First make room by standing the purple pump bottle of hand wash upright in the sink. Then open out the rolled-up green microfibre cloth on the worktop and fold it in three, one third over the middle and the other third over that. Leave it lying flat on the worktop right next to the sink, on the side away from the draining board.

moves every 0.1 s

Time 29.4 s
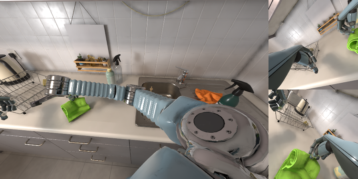C540 R406595346501600500443501582000t515582626i525594627m507595628r489590622l472593606e499572328 L353586312498600509522509403027t516433627i525389627m506389627r489388622l472385606e382535201

R479521532e493497498
R478518532e489494497
R478517532e486494495
R479517530
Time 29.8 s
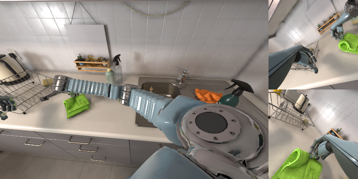C540 R396604360501600500443501582000t515582626i525594627m507595628r489590622l472593606e494570326 L353586312498600509522509403027t516433627i525389627m506389627r489388622l472385606e382535201

R483512524
R488508517
R494503508t502508497i499496499m500498499r500504500l500504500
Rt501498500i500505500m500505500r500510500l499510500
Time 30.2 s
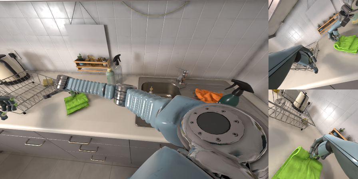C540 R392607366500600500443500582000t515581626i525594627m507596628r489592623l472595607e489567324 L353586312498600509522509403027t516433627i525389627m506389627r489388622l472385606e382535201

R500499500t501494500i500510500m500509499r500510500l500512500
Rt501490501i500511500m500509499r500511500l500510500
Rt500489502m500506500r500507500l501507500
Rt500496500i500503500
